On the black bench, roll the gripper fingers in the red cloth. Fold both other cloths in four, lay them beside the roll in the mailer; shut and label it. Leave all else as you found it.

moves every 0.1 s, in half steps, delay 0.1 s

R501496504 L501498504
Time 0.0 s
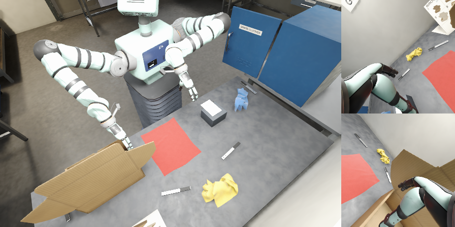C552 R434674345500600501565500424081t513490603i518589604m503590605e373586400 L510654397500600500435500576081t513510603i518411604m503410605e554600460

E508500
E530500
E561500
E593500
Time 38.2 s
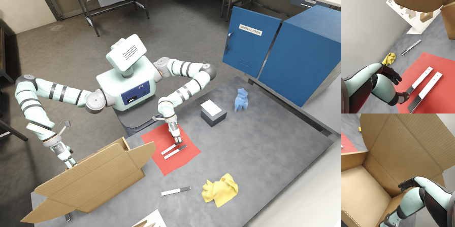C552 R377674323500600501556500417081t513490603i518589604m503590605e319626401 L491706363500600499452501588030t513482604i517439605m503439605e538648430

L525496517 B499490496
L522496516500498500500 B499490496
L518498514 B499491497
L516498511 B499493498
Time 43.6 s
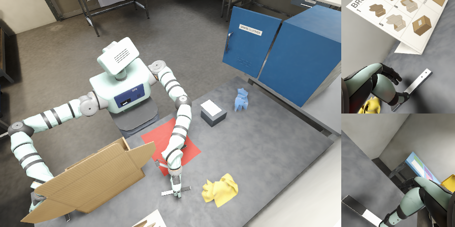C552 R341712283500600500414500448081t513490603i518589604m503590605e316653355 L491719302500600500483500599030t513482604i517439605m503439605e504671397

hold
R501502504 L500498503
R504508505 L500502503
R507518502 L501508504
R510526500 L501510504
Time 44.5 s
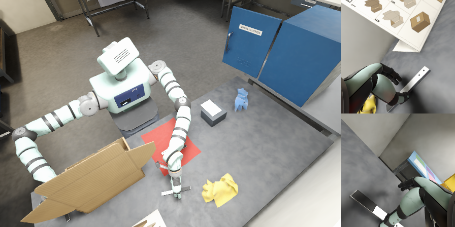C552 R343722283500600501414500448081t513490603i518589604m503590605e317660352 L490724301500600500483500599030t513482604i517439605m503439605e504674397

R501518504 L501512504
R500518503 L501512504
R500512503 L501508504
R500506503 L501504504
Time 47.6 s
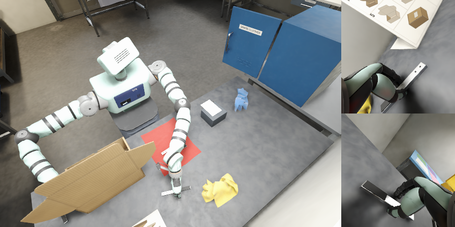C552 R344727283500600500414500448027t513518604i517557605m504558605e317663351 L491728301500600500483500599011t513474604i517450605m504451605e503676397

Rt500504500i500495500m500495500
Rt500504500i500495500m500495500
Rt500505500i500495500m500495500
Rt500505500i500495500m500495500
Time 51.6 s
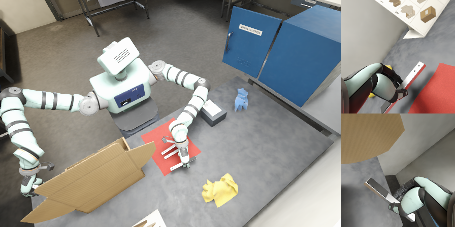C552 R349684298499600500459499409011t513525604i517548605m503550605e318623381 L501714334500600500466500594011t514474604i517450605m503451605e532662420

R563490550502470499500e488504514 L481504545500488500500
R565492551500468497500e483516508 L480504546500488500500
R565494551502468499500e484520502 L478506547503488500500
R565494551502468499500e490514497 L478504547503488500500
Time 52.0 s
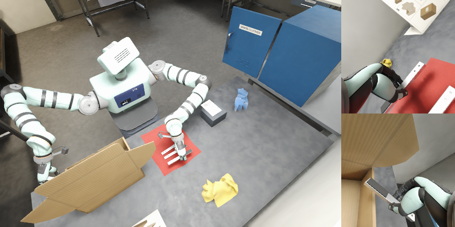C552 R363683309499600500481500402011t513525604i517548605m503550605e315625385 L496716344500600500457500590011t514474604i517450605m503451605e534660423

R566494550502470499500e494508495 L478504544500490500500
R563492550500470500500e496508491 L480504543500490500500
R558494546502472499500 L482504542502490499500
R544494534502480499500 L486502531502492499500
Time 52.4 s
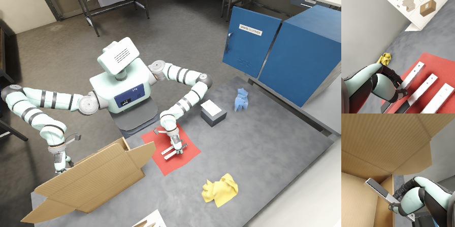C552 R376682319499600500504500400011t513525604i517548605m503550605e314626384 L492717353500600499450501587011t514474604i517450605m503451605e534658424

R527494522502486499500 L490500520501494502500t499481493i500511496m501508496
R514496512
hold
L500496503
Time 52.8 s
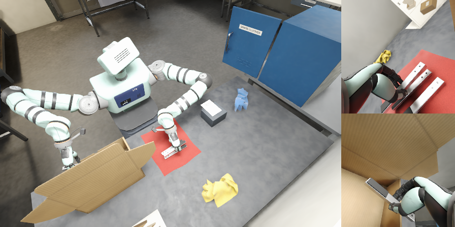C552 R380682321500600500510500401011t513525604i517548605m503550605e314627383 L491718355500600500448500585011t513474604i518450605m503451605e534658424

hold
L500498503
L500500503
L501504502500502500500
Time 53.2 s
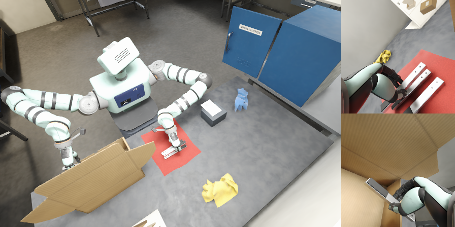C552 R380682321500600501510501401011t513525604i517548605m503550605e314627383 L490718355500600500448500585011t512474604i518450605m503451605e534658424

Rt500520493 L501510502500504500500
L501514502500504500500
L500514500500504500500
L500514500
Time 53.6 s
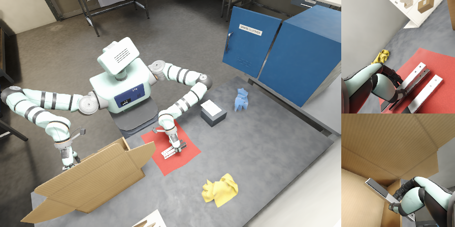C552 R380682321500600501510501401012t512525604i517548605m503550605e314627383 L491721355500600500450500587011t512474604i518450605m503451605e534661424

L500512503
L500508503
L500502503
L500500503
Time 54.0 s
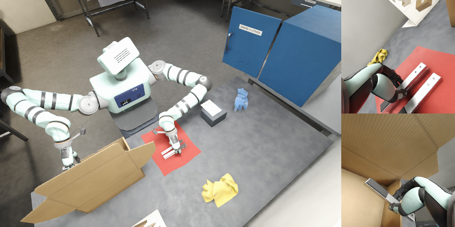C552 R380682321500600501510501401012t512525604i517548605m503550605e314627383 L490724355500600500450500587011t512474604i518450605m503451605e534662423

Lt501481494m501509496
hold
hold
Lt501483494i499509496m500508496
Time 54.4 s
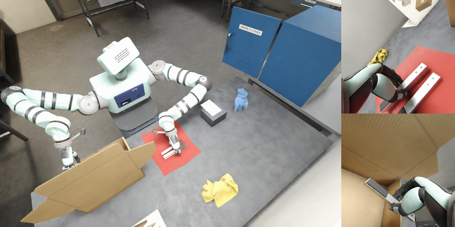C552 R380682321500600501510501401012t512525604i517548605m503550605e314627383 L490724355500600500450500587011t513475604i518451605m504451605e534662423

Lt500492498i499504499m500504499
Lt500500499i500499500m499500500
Lt500501500m500499500
L502500503t500502500i501498500m500498500
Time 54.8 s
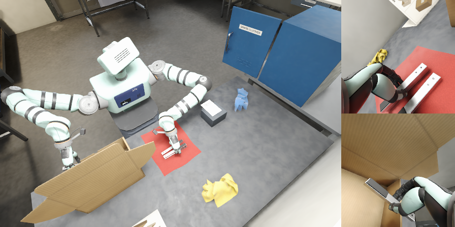C552 R380682321500600501510501401012t512525604i517548605m503550605e314627383 L490724355500600500450500587014t513476604i518449605m504450605e534662423

Lt500502500i500498500m500498500
L500498503t500503500i500496500m500496500
Lt500503500i500495500m500494500e499494498
Lt500501500i500495500
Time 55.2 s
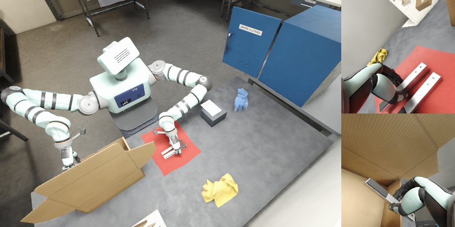C552 R380682321500600501510501401012t512525604i517548605m503550605e314627383 L491724355500600500450500587021t512479604i518446605m504446605e534662423

hold
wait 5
L501498502
hold
hold
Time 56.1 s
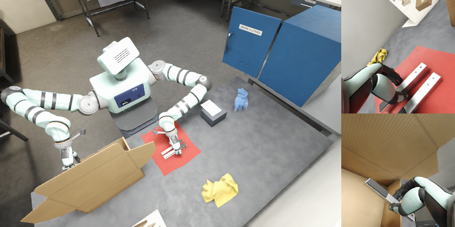C552 R380682321500600501510501401012t512525604i517548605m503550605e314627383 L491725355500600500450500587024t512479604i518443605m504443605e534662423

hold
Re492516486
Re483534475
Re482542471
Re485540471 L498496501
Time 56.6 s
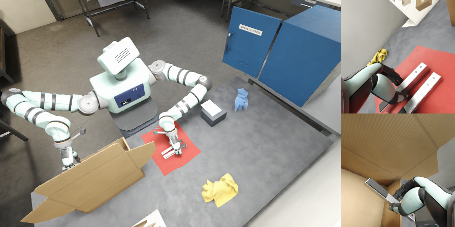C552 R380682321500600501510500401012t512525604i517548605m503550605e311632380 L491725355500600500450500587024t512479604i518443605m504443605e534662423

Re488536471
Re492532473
R504496505e495526476
R508496507498498501500 L502496503
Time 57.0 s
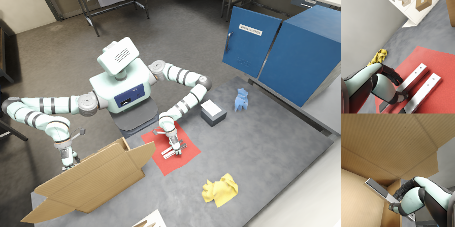C552 R380682321500600501510500401012t512525604i517548605m503550605e309639375 L490724355500600500450500587024t512479604i518443605m504443605e534662423

R516496508 L502490503
R527496512500496500500 L500486503
R535496516500494500500 L500482503
R539496518500494500500 L500480503
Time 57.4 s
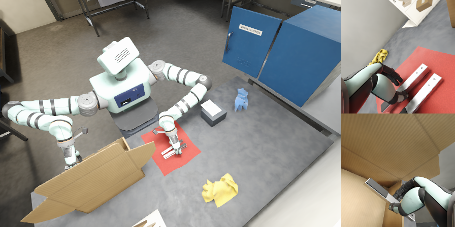C552 R384682323500600500513500401012t512525604i517548605m503550605e311640370 L491723355500600500450500587024t512479604i518443605m504443605e534660424

R540498520500494500500 L500480503
R543498520500494500500 L500480503
R543496520500494500500 L500480503
R542496518499494498500 L502482503
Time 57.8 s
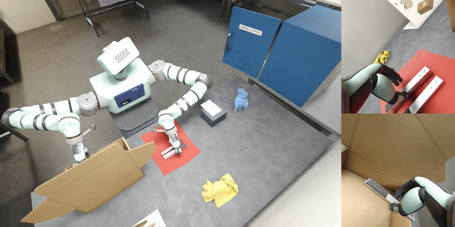C552 R394682327499600500517500402012t512525604i517548605m503550605e316642360 L491719355500600500450500587024t512479604i518443605m504443605e534658424

R542496518499494498500 L502482503
R541496521502494499500 L504482505
R543496523500494500500 L508482507500502500500
R548496524500492500500 L517482512500504500500
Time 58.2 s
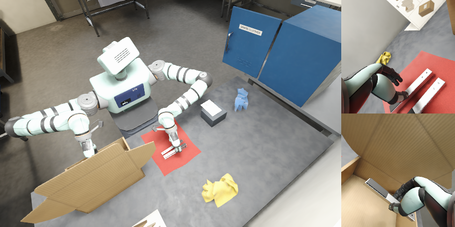C552 R403682330500600500522500402012t512525604i517548605m503550605e324646349 L491715355500600500451500587024t512479604i518443605m504443605e535656426

R556496527500492500500 L526482518500504500500
R568496533500492500500 L531482521500506500500
R578496539500492500500 L533484523500506500500
R582496541500492500500 L535484523500506500500
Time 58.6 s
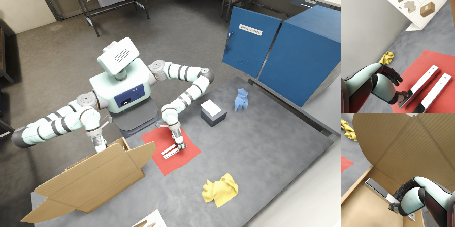C552 R416682336500600500528500404012t512525604i517548605m503550605e342647337 L497712358500600500454500589024t512479604i518443605m504443605e539655433

R581496544499490498500 L535484523500506500500
R578496543499490498500 L534484524500506500500
R577498542502492499500 L533484523500506500500
R579496540502492499500 L533486523500504500500
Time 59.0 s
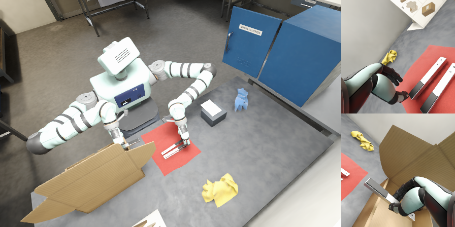C552 R434682345499600500534500406012t512525604i517548605m503550605e364643331 L505709363500600500458500591024t512479604i518443605m504443605e542654444

R579496540500490497500 L533486523500504500500
R579498540500490497500 L534484522500506500500
R578502539500492497500 L534486522500506500500
R577508534499492498500e590514512 L531488521500506500500
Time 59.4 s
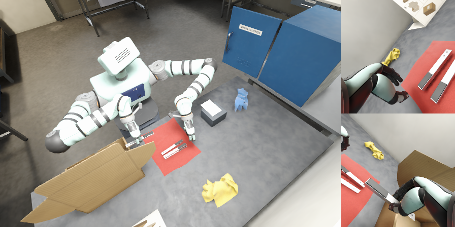C552 R452682353499600500540500408012t512525604i517548605m503550605e385641332 L513707368500600500462500593024t512479604i518443605m504443605e544653453

R577514532499494498500e584524511 L530488520
R578520526502494499500e582534515 L528490517500504500500
R575528523e574542514 L525492516
R569536518500496497500 L525492516500504500500
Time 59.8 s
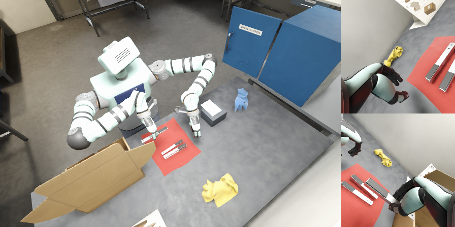C552 R470686360498600500544500410012t512525604i517548605m503550605e403646336 L520705372500600500465500594024t512479604i518443605m504443605e545652461

R561538514500496497500 L525490516
R543540510 L525492516500502500500
R525542506 L522494516500504500500
R514542502500498497500 L522492516
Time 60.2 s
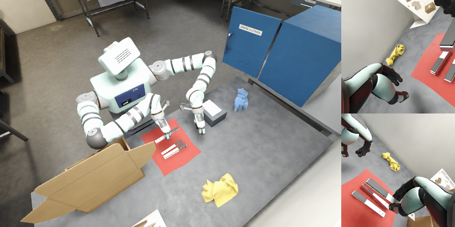C552 R483696363499600500545500411012t512525604i517548605m503550605e413654339 L526704375499600500468500595024t512479604i518443605m504443605e545652468

R509546498e509554498 L524492515499504498500
R506548498500500497500e506556498 L525494516
R504548499 L525494516500502500500
R503548500 L524494515500504500500
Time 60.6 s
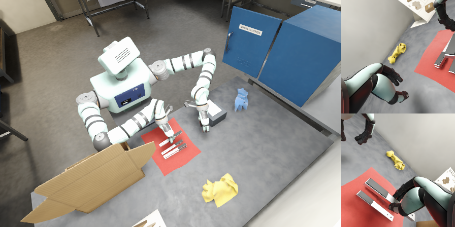C552 R485707363500600500546500411012t512525604i517548605m503550605e415664339 L532703378500600499470501595024t512479604i518443605m504443605e545651473

R502542499 L521494514
R502528499 L514494509
R500516500 L506494505
hold
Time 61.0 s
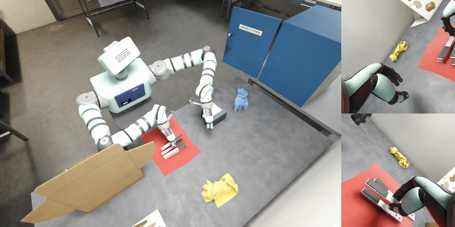C552 R487715362500600500546500411012t512525604i517548605m503550605e415670339 L537703381500600499472501596024t512479604i518443605m504443605e544651476

L498496501
hold
hold
L497496502500502500500
hold
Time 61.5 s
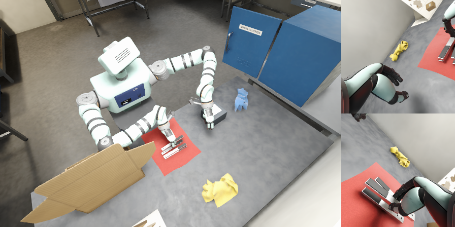C552 R487716362500600500546500411012t512525604i517548605m503550605e415670339 L537703381500600499472500596024t512479604i518443605m504443605e544651476

R494498499 L497496500
hold
hold
R497496500
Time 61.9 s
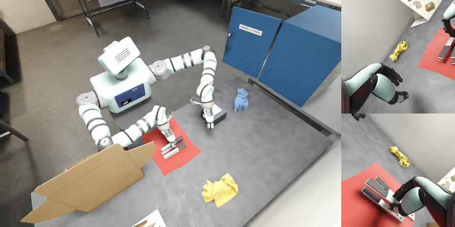C552 R486716362500600500546500411012t512525604i517548605m503550605e415670339 L537703381500600500473500596024t512479604i518443605m504443605e544651477

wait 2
R496498501
R496502501
R497506500500502500500
R497512500
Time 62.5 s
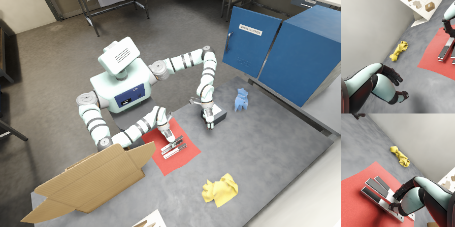C552 R486717362500600500545500411012t512525604i517548605m503550605e415671339 L537703381500600500473500596024t512479604i518443605m504443605e544651477

R496516501500502500500
R496516501
R497512500500502500500
R497510500
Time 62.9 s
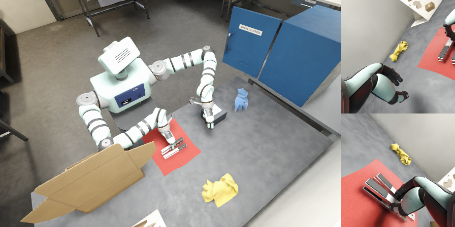C552 R486721362500600500544500410012t512525604i517548605m503550605e415673339 L537703381500600500473500596024t512479604i518443605m504443605e544651477

R496508501
R496506501
R498504501
hold
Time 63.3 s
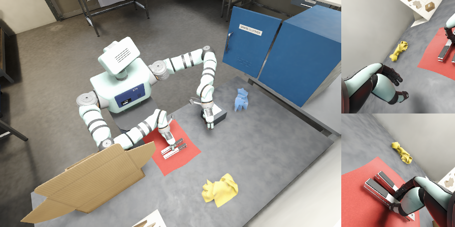C552 R486724362500600500544500410012t512525604i517548605m503550605e415675339 L537703381500600500473500596024t512479604i518443605m504443605e544651477

R497500502
hold
hold
R497498500
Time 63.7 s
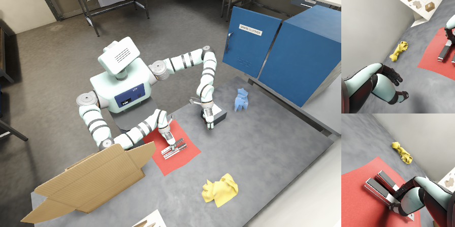C552 R486724362500600500544500410012t512525604i517548605m503550605e415675339 L537703381500600499473500596024t512479604i518443605m504443605e544651477

hold
Rt500518494i500488495m500493497
Rt500508498i500494498m500497499
Rt500499500i500501500m500501500
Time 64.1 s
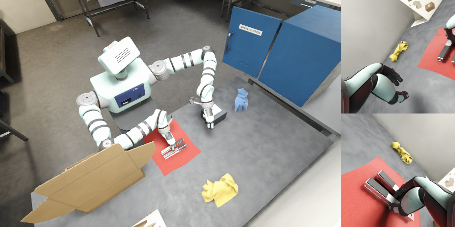C552 R486724362500600500544500410012t512524605i517548605m503550605e415675339 L537703381500600499473500596024t512479604i518443605m504443605e544651476

hold
Rt500499500i500502500m500502500
Rt500499500i500502500m500503500
Rt500497500i500503500m500504500
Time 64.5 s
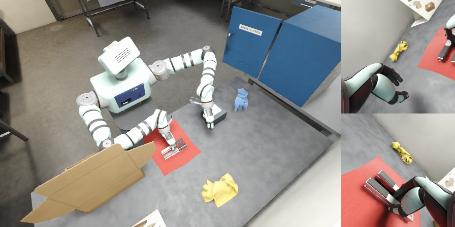C552 R486724362500600500544500410016t512522605i517550605m503552605e415675339 L537703381500600499473500596024t512479604i518443605m504443605e544651476

Rm500504500
Rt500498500m500504501
Rt500501500m500504501
hold
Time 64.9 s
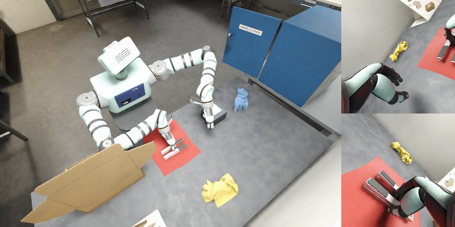C552 R486724362500600500544500410021t512520605i517552605m503555605e415675339 L537703381500600499473500596024t512479604i518443605m504443605e544651476

hold
hold
R498494501
R497490500e500506500
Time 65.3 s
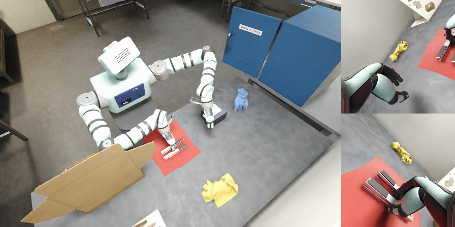C552 R486723362500600500544500410021t512521605i517552605m503556605e415674339 L537703381500600499473500596024t512479604i518443605m504443605e544651476

R497482500i500502500
R496476501i500504500
R498474501
R500478500499498498500t500499500i501504500m500501500
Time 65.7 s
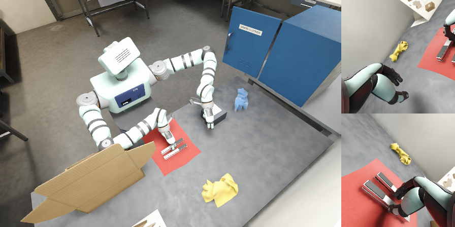C552 R486720362500600500544500410022t512521605i517555605m503557606e415673339 L537703381500600500473500596024t512479604i518443605m504443605e544651477

R499488498t500497500i501504500m500503500
R499494498500498500500t500499500i501502500m500502500
R500494497500496500500t501495500i500505500m500505500
R500494497500496500500t501499500i500502500m500501500
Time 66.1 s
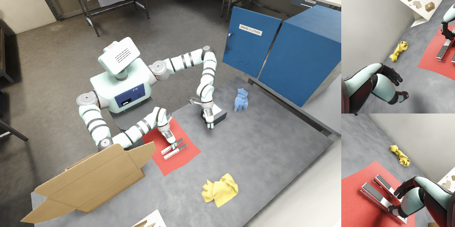C552 R487718361500600500546500411027t512519605i518559605m503560606e414672339 L537703381500600500473500596024t512479604i518443605m504443605e544651477

R498496497500496500500t500494500i500506500m500506500
R498496497500496500500t500499500i500501500m500501500
R500494497t500493500i500506500m500506500
R500494497500496500500t500499500i500501500m500501500
